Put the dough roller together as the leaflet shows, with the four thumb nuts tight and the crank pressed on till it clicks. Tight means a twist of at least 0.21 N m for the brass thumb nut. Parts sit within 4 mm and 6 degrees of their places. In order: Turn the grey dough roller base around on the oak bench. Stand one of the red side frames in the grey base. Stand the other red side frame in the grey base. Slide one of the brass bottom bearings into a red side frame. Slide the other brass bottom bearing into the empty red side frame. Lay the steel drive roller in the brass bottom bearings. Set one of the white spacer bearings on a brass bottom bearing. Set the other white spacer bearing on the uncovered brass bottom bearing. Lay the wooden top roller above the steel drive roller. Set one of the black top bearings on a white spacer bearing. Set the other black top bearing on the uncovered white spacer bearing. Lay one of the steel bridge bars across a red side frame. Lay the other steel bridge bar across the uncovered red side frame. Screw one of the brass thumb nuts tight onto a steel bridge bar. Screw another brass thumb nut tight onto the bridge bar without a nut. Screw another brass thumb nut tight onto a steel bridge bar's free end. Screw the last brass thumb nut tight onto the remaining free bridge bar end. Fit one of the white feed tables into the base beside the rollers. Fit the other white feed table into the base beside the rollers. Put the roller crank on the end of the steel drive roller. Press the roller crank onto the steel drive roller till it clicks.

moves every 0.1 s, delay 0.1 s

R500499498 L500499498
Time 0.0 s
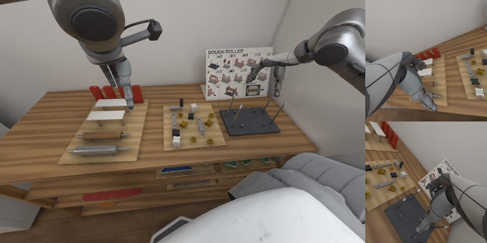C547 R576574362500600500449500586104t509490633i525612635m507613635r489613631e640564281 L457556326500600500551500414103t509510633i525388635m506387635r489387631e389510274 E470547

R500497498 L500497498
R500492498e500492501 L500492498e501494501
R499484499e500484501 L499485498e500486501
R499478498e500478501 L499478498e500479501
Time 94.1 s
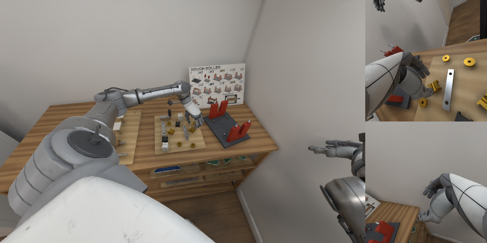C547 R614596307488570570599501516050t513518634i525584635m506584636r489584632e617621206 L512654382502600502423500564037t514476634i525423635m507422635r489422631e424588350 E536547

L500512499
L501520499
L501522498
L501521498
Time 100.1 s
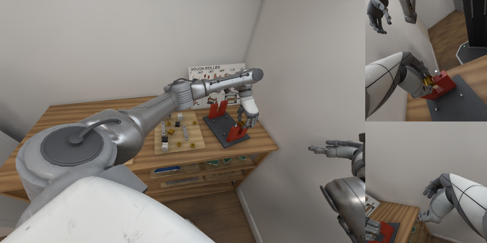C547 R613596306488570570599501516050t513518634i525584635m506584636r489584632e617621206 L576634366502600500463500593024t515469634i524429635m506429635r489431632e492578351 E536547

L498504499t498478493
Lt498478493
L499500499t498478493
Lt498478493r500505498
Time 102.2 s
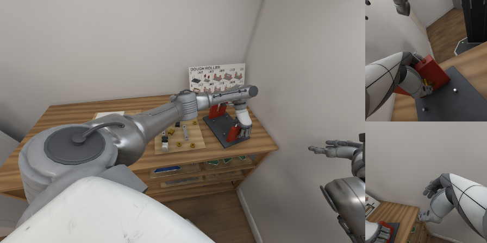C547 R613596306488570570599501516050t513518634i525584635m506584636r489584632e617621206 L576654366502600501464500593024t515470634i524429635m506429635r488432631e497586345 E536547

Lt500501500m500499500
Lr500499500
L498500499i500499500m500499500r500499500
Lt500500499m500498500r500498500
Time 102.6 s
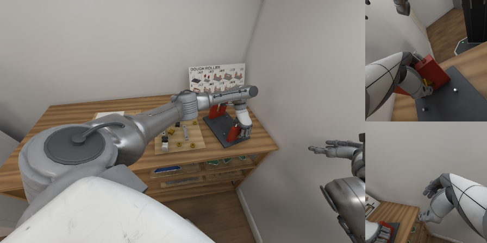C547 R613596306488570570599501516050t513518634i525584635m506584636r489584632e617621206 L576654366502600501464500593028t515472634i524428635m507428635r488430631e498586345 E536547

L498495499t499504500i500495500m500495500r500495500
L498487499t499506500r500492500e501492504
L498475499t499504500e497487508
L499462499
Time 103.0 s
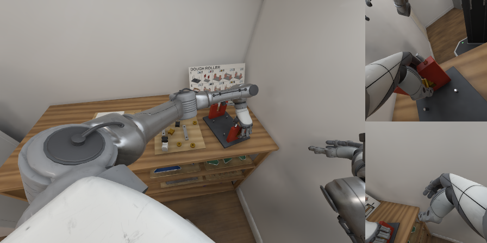C547 R613596306488570570599501516050t513518634i525584635m506584636r489584632e617621206 L576651366502600501464499593036t514476634i525423635m507423636r488423631e497585346 E536547

L498453499
L496449499499499500500
L489451500499498500500
L480457501500496500500
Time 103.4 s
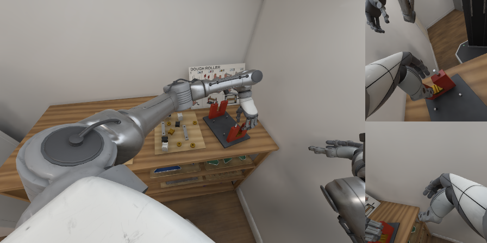C547 R613596306488570570599501516050t513518634i525584635m506584636r489584632e617621206 L575633366502600501463500593037t514477634i525423635m507423636r488422631e492579351 E536547

L467466503500494500500e461489517
L454475505499492500500
L445483507499490500500
L440491508499488500500
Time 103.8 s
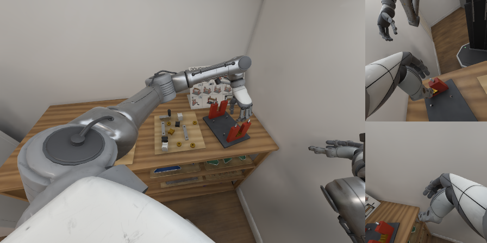C547 R613596306488570570599501516050t513518634i525584635m506584636r489584632e617621206 L561620368502600502455499589037t514477634i525423635m507423636r488422631e475574358 E536547

L438499508499487500500
L438506507499486500500
L438510507499485500500
L439513507499485500500
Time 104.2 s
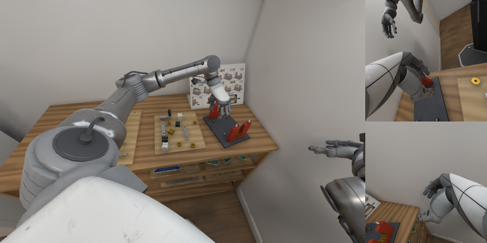C547 R614596306488570570599501516050t513518634i525584635m506584636r489584632e617621206 L537620371502600502439499579037t514477634i525423635m507423636r488422631e446576359 E536547

L440516507500485500500e438498485
L442518506500485500500e442493483
L445521506500487500500
L448525505499489500500
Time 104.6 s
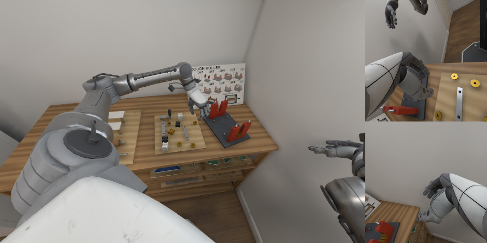C547 R614596307488570570599501516050t513518634i525584635m506584636r489584632e618621206 L513627374502600503423500564037t514477634i525423635m507423636r488421631e420575353 E536547

L453529504499490500500
L457533504500492500500
L459535504501493501500
L460536504501493501500
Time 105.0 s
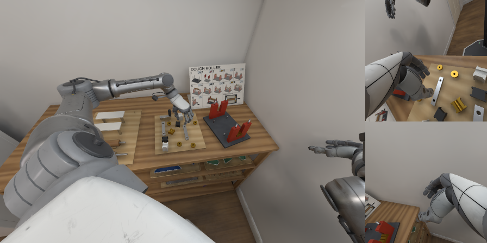C547 R614596307488570570599501516050t513518634i525584635m506584636r489584632e618621206 L491641376502600503415500552037t514477634i525423635m507423636r488422631e400574342 E536547

L464533503500494500500
L469528502500495500500
L479519502
L491508500
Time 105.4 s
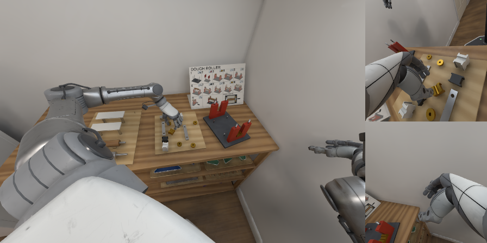C547 R614596307488570570599501516050t513518634i525584635m506584636r489584632e618621206 L479653378502600502411501546037t514477634i525423635m507423636r488422631e395576338 E536547

L499501499
hold
hold
L500498499500499500500
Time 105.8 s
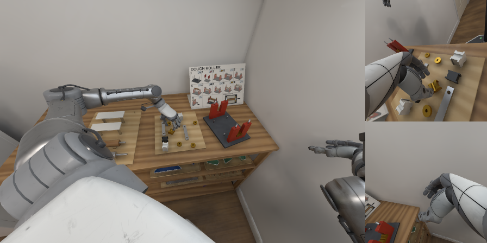C547 R614596307488571570599501516050t513518634i525584635m506584636r489584632e618621206 L478654378502600503411500546037t514477634i525423635m507423636r488422631e394576337 E536547

L500500499
L500508498
L501516498
L501520498
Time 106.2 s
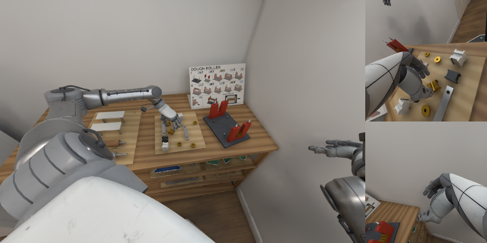C547 R614596307488571570599501516050t513518634i525584635m506584636r489584632e618621207 L478656378502600502411500545037t514477634i525423635m507423636r488422631e394577337 E536547

L501521499
L500518498501500501500
L500513498
L500506498
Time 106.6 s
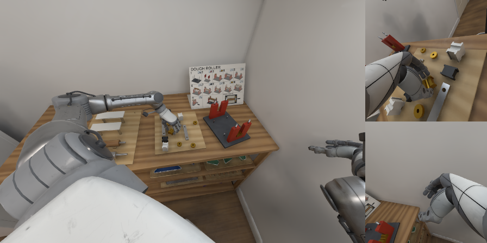C547 R614596307488571570599501516050t513518634i525584635m506584636r489584632e618621206 L478665378501600503411500545037t514477634i525423635m507423636r488422631e396582336 E536547

L500502499
L500499499
hold
hold
hold
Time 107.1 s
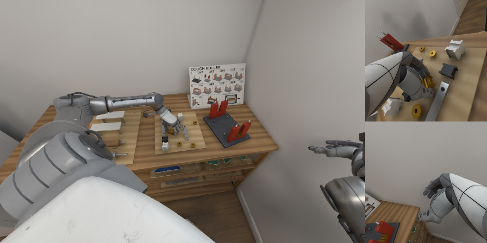C547 R614596307488571570599501516050t513518634i525584635m506584636r489584632e618621207 L478666378501600503411499545037t514477634i525423635m507423636r488422631e397584336 E536547

Le503499503
L501498498
hold
L501499499
L501499499
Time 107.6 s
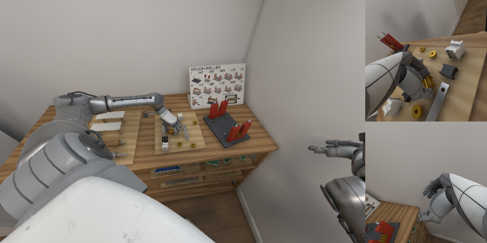C547 R614596307488571570599501516050t513518634i525584635m506584636r489584632e618621207 L479666378501600503411499545037t514477634i525423635m507423636r488422631e397583336 E536547

hold
Lt500497501i500504500m500504500r501504500
L500500499t501494501i500507500m500505500r501507500
Lt501491500i500505500m500505500r500505500
Lt501494500i500505500m500506500r500505500
